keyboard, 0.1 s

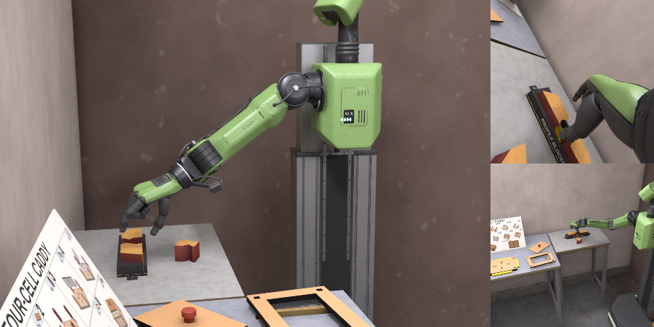R -246 392 1377, -41 91 7, -73 -28 -62, 44, tips 15 6 124, 15 87 125, 6 43 74, -10 40 66. Base. Camera 474, 0 17 98, 100 1 0

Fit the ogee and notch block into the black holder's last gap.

> d5 w1 i1 q6 j3 x1
